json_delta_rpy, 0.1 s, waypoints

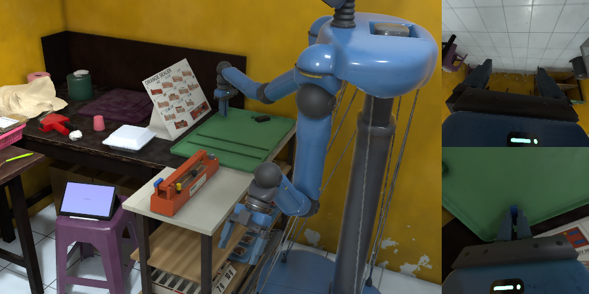R 557 -594 42, 0 0 -100, 47 88 0, 13. L 228 546 117, 23 51 -83, -91 41 0, 94. Base. Camera 38 1522 932, 22 -87 -45, -97 -25 2

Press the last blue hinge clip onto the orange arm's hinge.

{"right": {"position": {"x": -0.6, "y": -1.6, "z": -1.4}, "rotation": {"roll": -0.4, "pitch": 0.5, "yaw": -0.2}, "grip": 0.00}, "left": {"position": {"x": -0.1, "y": -2.2, "z": 1.6}, "rotation": {"roll": 0.1, "pitch": 0.6, "yaw": -0.4}}, "base": {"forward": -0.1, "left": -0.2, "turn_left": -0.1}}
